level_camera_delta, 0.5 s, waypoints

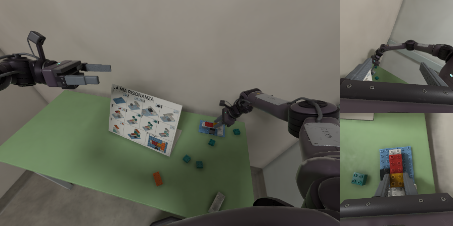R 281 695 531, -45 88 12, 25 0 97, 31. L -199 235 363, 100 7 7, 9 -30 -95, 110. Base. Head -16 48. Camera 752, 0 75 66, 100 0 0

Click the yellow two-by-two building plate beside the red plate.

R499507501500500500470 L500500500500500500500 B500500500
